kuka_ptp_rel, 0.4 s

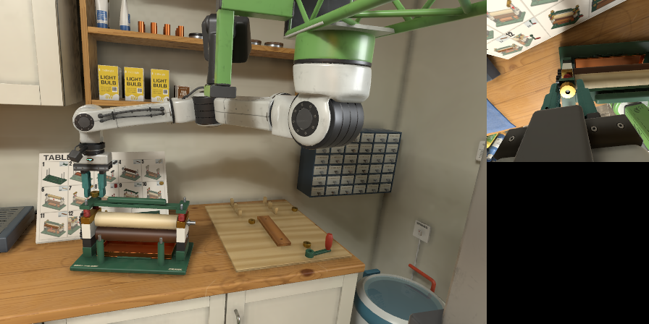R joints -22 89 -99 71 92 -81 99, 741 507 1093, 0 0 -100, -10 -99 0, 31. Torso joints 576. Base. Camera -210 300 1423, 94 -25 -23, -24 -97 6

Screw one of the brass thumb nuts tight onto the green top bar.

PTP_REL {A1 -0.01, A2 -0.34, A3 0.15, A4 -0.11, A5 -0.39, A6 0.06, A7 -48.01}
SET_torso({t1 2.1})
